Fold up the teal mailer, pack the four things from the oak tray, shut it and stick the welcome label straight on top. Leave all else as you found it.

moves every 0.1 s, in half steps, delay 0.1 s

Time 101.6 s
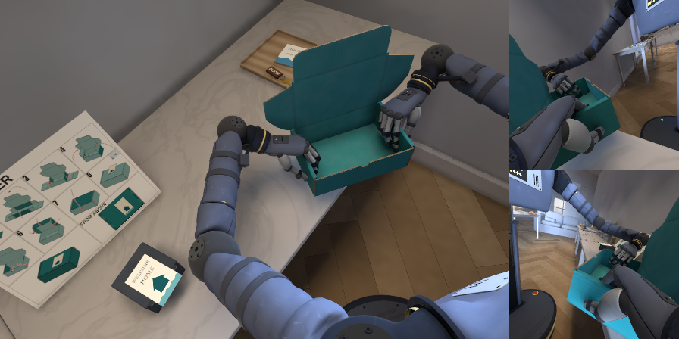C557 R572679375489584447413466464002t520536624i518555626m503552625r488549621l473550609e636645348 L513681359538587469407536488003t522459622i521440625m504442624r488441620l471440610e462644295

B500500419
L504500499 B500500417
B500500416
Rt494528488 L502500500 B500500415
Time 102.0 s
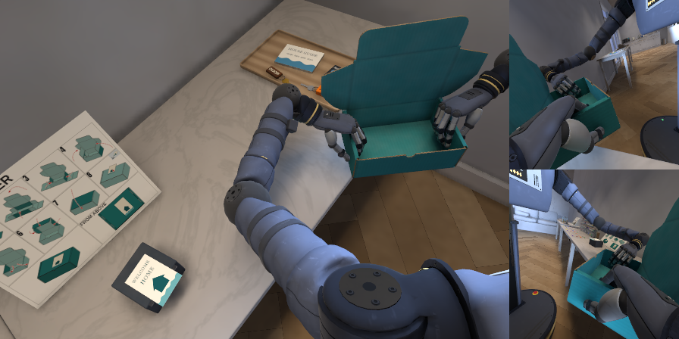C557 R604679372477584451407466486002t520536624i518555626m503552625r488549621l473550609e659645331 L542681371529587460407536510003t522459622i521440625m504442624r488441620l471440610e477644320

B500500416
B500500418
B500500421
B500500424
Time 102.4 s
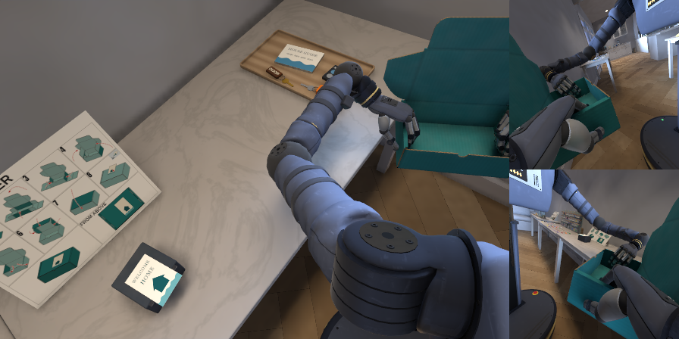C557 R634679360465584459406466510003t520536624i518555626m503552625r488549621l473550609e677645307 L574681375518587454413536533003t522459622i521440625m504442624r488441620l471440610e498644342

B500500428
B500500433
B501500438
R496500501 B501500444
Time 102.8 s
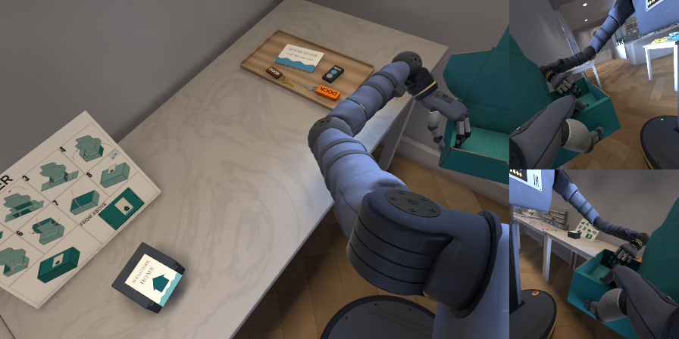C557 R656679345457584467411466529003t519536625i518555626m503552625r488549621l473550609e688645283 L601681372508587452421536551003t522459622i521440625m504442624r488441620l471440610e521644356

B500500451
Lt498481491i499512496m501500500 B499500459
L498500498 B500500466
B500500474
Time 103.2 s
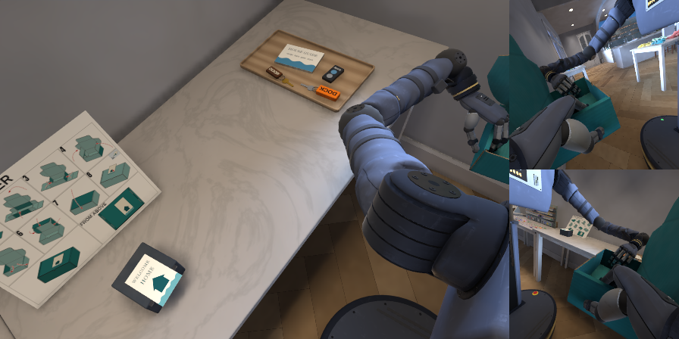C557 R670679333453584473415466541003t519536625i518555626m503552625r488549621l473550609e692645266 L618681367501587451429536561003t522459622i521440625m504442624r488441620l471440610e538644363

R495500505t493528487 B500500482
R495500505502500502500 L498502502 B500500491
Rm501497499 L498500500 B504500497
B514500500
